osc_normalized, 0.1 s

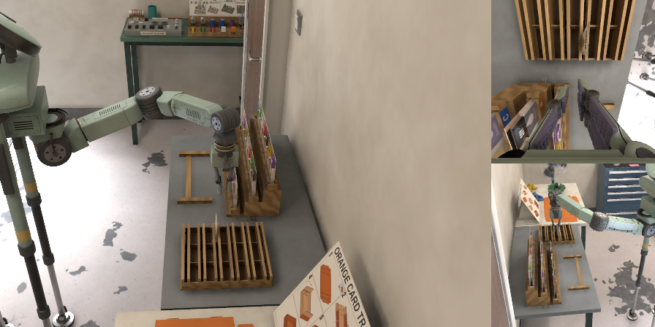R 757 -259 152, 0 1 -100, -99 17 0, 16. Base. Camera 439 -1566 1108, 24 81 -54, 97 -26 4

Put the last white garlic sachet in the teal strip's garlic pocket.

[-0.070, -0.128, -0.008, 0.000, 0.000, 0.000, 0.73, 0.000, 0.000, 0.000]
